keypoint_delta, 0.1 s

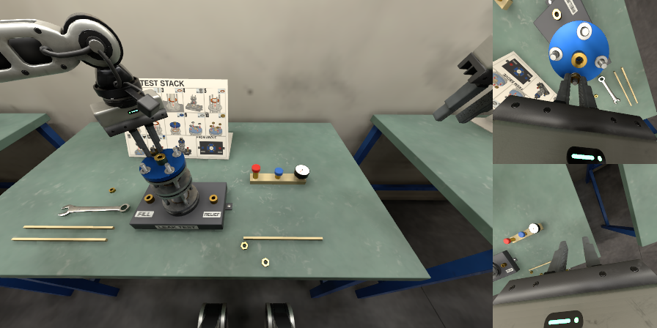R 389 155 281, 5 97 25, 98 0 -20, 29. L -224 256 299, 0 100 0, -75 0 -66, 16. Base. Head 0 46. Camera 1280, 0 72 70, 100 0 0

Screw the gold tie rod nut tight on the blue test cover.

R500500500 L501500499510500512490500488 B500500500 E500500
